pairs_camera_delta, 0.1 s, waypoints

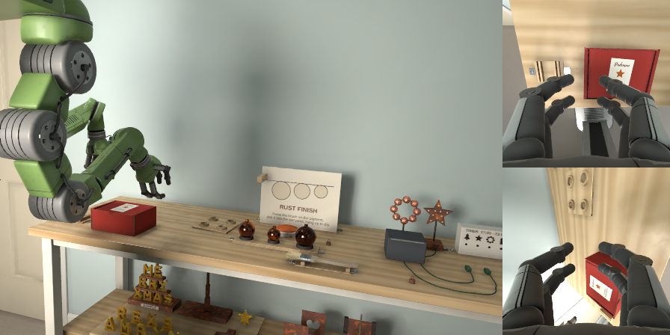R -315 70 1303, 19 59 79, -25 80 -54, 36, tips 19 -26 147, 18 26 147, -18 26 147, -18 -26 147. L -563 35 1427, 1 95 32, 95 9 -31, 36, tips 18 26 146, 18 -26 147, -18 -26 146, -18 26 147. Base. Camera 477, 5 -99 -16

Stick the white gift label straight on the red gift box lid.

R: position x=+1 y=+0 z=+0 rotation rx=+0.4 ry=+0.2 rz=+0.4 grip=-1 thumb thumb_x=+0 thumb_y=+0 thumb_z=+0 index index_x=+0 index_y=+0 index_z=+0 middle middle_x=+0 middle_y=+0 middle_z=+0 ring ring_x=+0 ring_y=+0 ring_z=+0 | L: position x=-17 y=-10 z=+1 rotation rx=+1.3 ry=+0.1 rz=-0.2 grip=+1 thumb thumb_x=+0 thumb_y=+1 thumb_z=+0 index index_x=+0 index_y=+0 index_z=+0 middle middle_x=+0 middle_y=-1 middle_z=+0 ring ring_x=+0 ring_y=+0 ring_z=+0 | base forward=+0 left=+0 turn_left=+0.0
